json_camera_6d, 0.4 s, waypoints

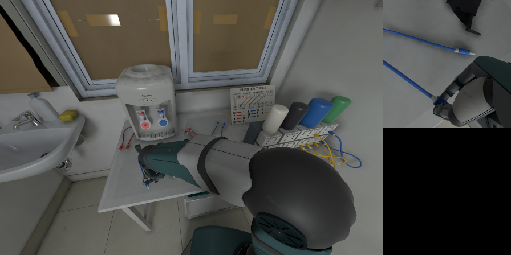R -200 246 577, -65 68 35, 62 21 75, 2, tips 15 35 124, 16 58 126, 6 45 62. Base. Camera 1397, 0 -75 -66
{"arm": {"position": [-0.200, 0.246, 0.577], "rotation": [-0.437, -0.708, 0.556, 0.624, 0.206, 0.753], "gripper": 0.002, "thumb": [0.015, 0.035, 0.124], "index": [0.016, 0.058, 0.126], "middle": [0.006, 0.045, 0.062]}, "base": [0.000, 0.000, 0.000]}

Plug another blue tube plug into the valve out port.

{"arm": {"position": [-0.186, 0.324, 0.563], "rotation": [-0.524, -0.676, 0.518, 0.578, 0.165, 0.799], "gripper": 0.000, "thumb": [0.019, 0.064, 0.111], "index": [0.022, 0.029, 0.111], "middle": [0.006, 0.045, 0.062]}, "base": [0.000, 0.000, 0.000]}
